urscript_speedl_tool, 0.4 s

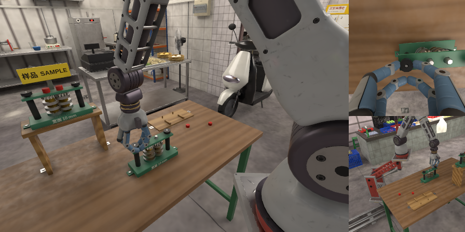R -142 392 482, 0 100 -1, 80 0 60, 23, tips 18 -20 146, 18 19 146, -18 6 142, -18 -7 142. Base. Camera 516, -1 49 87, 100 2 0

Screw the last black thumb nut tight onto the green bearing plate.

speedl(in_tool([0.015, -0.030, 0.001, 0.01, 0.01, 2.12]), a=5)
rq_move(238)
set_thumb([0.000, 0.000, 0.000])
set_index([0.000, 0.000, 0.000])
set_middle([0.000, 0.000, 0.000])
set_ring([0.000, 0.000, 0.000])
set_base([0.000, 0.000, 0.000])
